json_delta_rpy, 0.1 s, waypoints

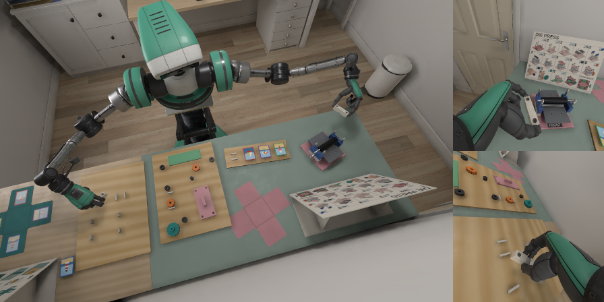R 524 -471 84, 0 3 -100, 73 69 2, 11, tips 15 34 124, 24 59 125, 7 60 125, -10 41 57, -21 40 52. L 408 707 171, 34 -57 -75, -85 -52 0, 43, tips 15 -8 125, 15 -86 125, 6 -45 63, -10 -43 56, -22 -42 51. Base. Camera 883 60 1021, -43 7 -90, 24 97 -4

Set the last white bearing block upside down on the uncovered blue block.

{"right": {"position": {"x": -14.3, "y": 55.8, "z": 35.7}, "rotation": {"roll": 3.9, "pitch": 2.2, "yaw": -10.6}, "grip": 0.00, "thumb": {"thumb_x": 2.4, "thumb_y": 19.8, "thumb_z": -7.3}, "index": {"index_x": -1.7, "index_y": -10.4, "index_z": -3.0}, "middle": {"middle_x": -1.0, "middle_y": -9.2, "middle_z": -3.9}, "ring": {"ring_x": -0.2, "ring_y": 2.1, "ring_z": -1.1}, "little": {"little_x": 0.2, "little_y": 0.4, "little_z": -0.4}}, "left": {"position": {"x": 0.2, "y": 0.3, "z": -0.2}, "grip": 0.29, "thumb": {"thumb_x": 2.2, "thumb_y": -30.1, "thumb_z": -5.1}, "index": {"index_x": 3.3, "index_y": 30.2, "index_z": -4.1}, "middle": {"middle_x": 0.0, "middle_y": 1.2, "middle_z": 0.3}, "ring": {"ring_x": -0.2, "ring_y": 0.2, "ring_z": -0.1}, "little": {"little_x": 0.3, "little_y": 0.0, "little_z": -0.1}}, "base": {"forward": -0.2, "left": -0.5, "turn_left": 0.0}}
